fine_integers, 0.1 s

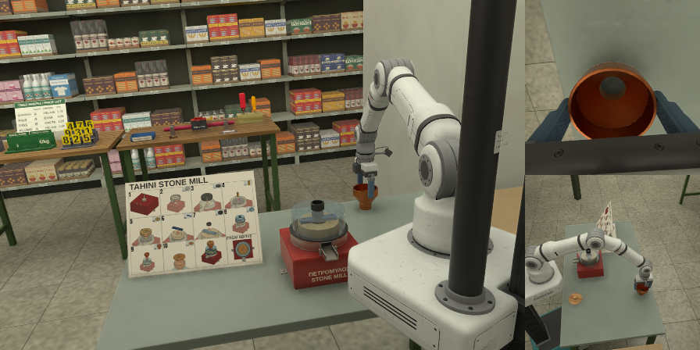R 644 -330 74, 0 0 -100, -93 38 0, 94. Base. Camera -403 692 648, 83 -46 -32, -50 -86 -8
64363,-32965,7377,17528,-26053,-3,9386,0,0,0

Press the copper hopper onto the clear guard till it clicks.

64402,-32986,7374,17530,-26056,2,8332,-12,0,-1
